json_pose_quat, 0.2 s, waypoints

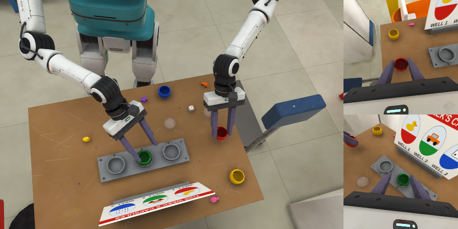R 580 187 71, 41 48 -78, 76 -65 0, 67. L 492 455 63, 53 16 -84, 29 -96 0, 47. Base. Camera 835 212 925, -42 6 -91, -5 99 9
{"right": {"position": [0.580, 0.187, 0.071], "rotation": [0.139, -0.855, -0.396, -0.305], "gripper": 0.067}, "left": {"position": [0.492, 0.455, 0.063], "rotation": [0.041, -0.948, -0.141, -0.283], "gripper": 0.047}, "base": [0.000, 0.000, 0.000]}

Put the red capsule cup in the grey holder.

{"right": {"position": [0.535, 0.196, 0.083], "rotation": [0.155, -0.834, -0.440, -0.293]}, "left": {"position": [0.508, 0.418, 0.083], "rotation": [0.031, -0.952, -0.108, -0.285], "gripper": 0.044}}
